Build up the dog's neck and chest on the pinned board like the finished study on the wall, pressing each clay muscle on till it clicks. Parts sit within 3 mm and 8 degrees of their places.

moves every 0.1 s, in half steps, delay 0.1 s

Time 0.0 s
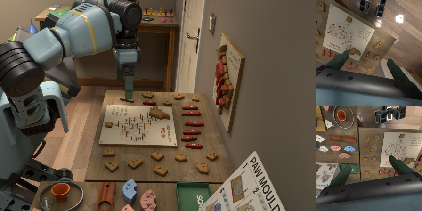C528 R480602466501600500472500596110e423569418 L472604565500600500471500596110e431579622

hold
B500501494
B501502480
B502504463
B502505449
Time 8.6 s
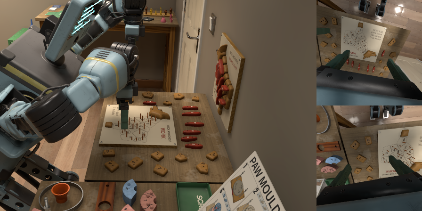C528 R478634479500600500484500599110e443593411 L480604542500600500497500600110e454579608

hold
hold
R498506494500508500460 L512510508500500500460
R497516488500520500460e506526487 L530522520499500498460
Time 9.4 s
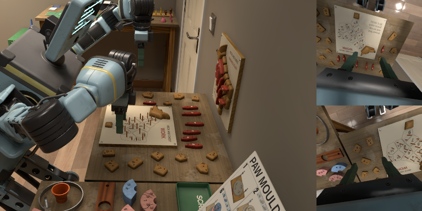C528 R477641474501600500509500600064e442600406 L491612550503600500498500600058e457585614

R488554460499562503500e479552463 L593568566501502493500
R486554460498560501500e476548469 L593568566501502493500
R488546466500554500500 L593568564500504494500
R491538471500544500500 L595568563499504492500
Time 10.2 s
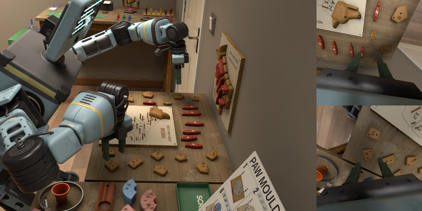C528 R472659461501600500572500569050e434616395 L532642579512599500502500600047e465605623

L583560555501502493500
L570550545501502493500
L550534532
L529518518
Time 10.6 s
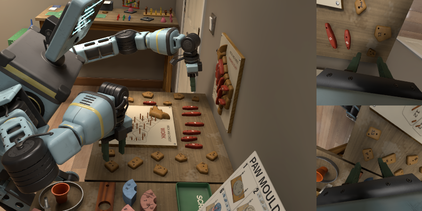C528 R472659461501600500573500569050e433616395 L550655591516599500503500600047e470614617

L513506506
hold
hold
hold
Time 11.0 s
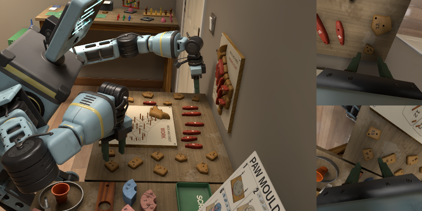C528 R472659461501600500573500569050e433616395 L554658594517599500503500600047e471616614

hold
R500502500 L502500499
Re501494502 L502502499e497494499
Re498486501 Le498490501
Re498482501 Le498488501
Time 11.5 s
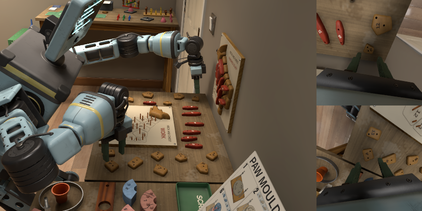C528 R472659461500600500573500569050e433616395 L554658594517599500503500600047e471615614

Re498480501 L498504501e496486502
Re496476500 Le496484502
Re498476501 Le498484501
R500500500500502500500e498476501 Le497482499
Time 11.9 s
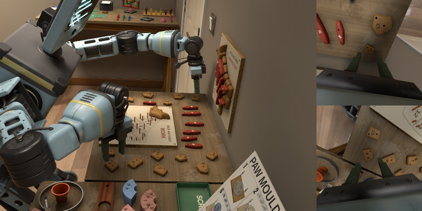C528 R472659461500600500573500569050e433611394 L554658594517599500503500600047e471612614

Re498476501 Le497484497
R500500500500500500500e500478500 L500502500e497486499
Re500480500 L500496500e497486499
R500498500 Le497492499
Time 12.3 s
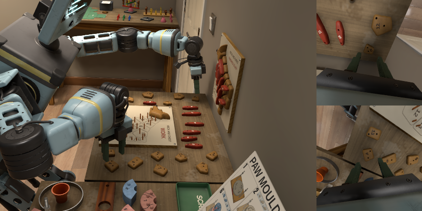C528 R472659460500600500573500568050e432606394 L554658594517598500503500600047e470608614

L500500500
R500500500
hold
hold
